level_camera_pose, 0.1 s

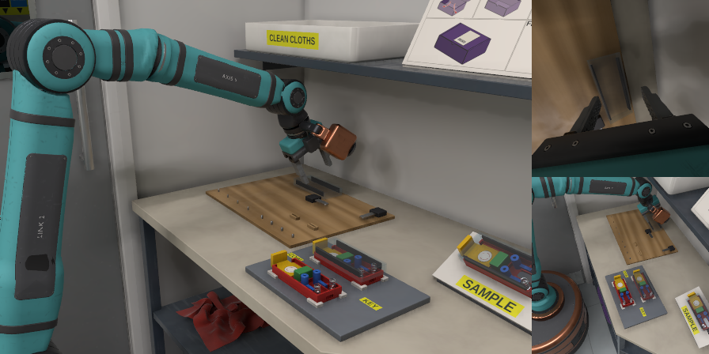R 122 418 1341, 36 90 24, 77 -44 47, 71. Camera 482, -1 31 95, 100 2 0
R531605585536590524577456547071

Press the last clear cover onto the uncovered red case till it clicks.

R531608586528594519580466549071
